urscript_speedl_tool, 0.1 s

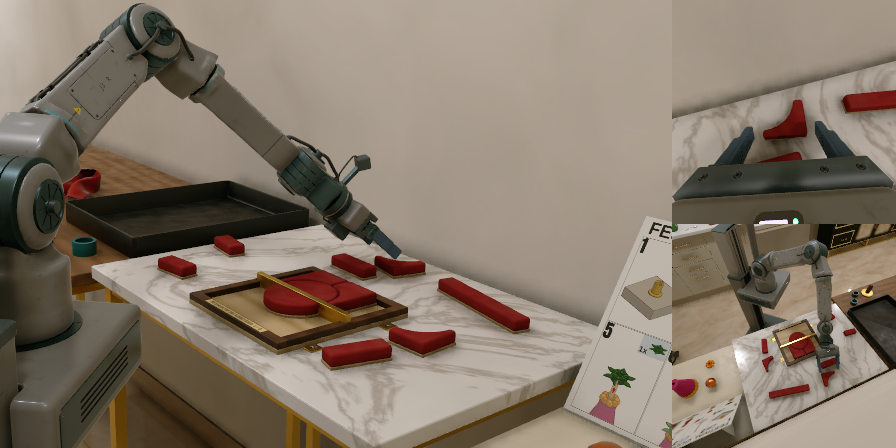R 100 457 1525, 66 67 34, 45 0 -89, 87. Base. Camera 515, 1 27 96, 100 -4 0

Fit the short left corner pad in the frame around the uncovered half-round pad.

speedl(in_tool([-0.016, 0.004, 0.060, 0.00, 0.00, 0.00]), a=5)
rq_move(53)
set_base([0.000, 0.000, 0.00])
